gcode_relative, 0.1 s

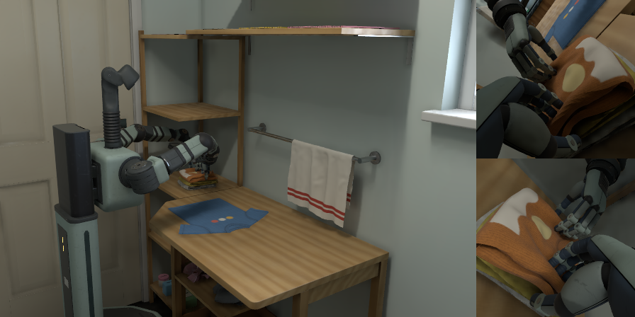R 584 154 68, 7 14 -99, 38 91 16, 36, tips 12 15 104, 18 64 105, 3 64 105, -11 64 102. L 605 284 69, 0 -17 -99, -5 98 -17, 36, tips 12 -15 104, 18 -64 105, 3 -63 105, -11 -64 102. Base. Camera -641 -1671 726, 60 76 -25, 79 -61 1

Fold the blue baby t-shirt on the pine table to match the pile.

T1 G91 G1 X-0.8 Y-0.5 Z4.5 A0.0 B0.0 C0.0 S36.4
T2 G91 G1 X-0.2 Y0.6 Z3.9 A0.2 B-0.1 C0.1 S36.5
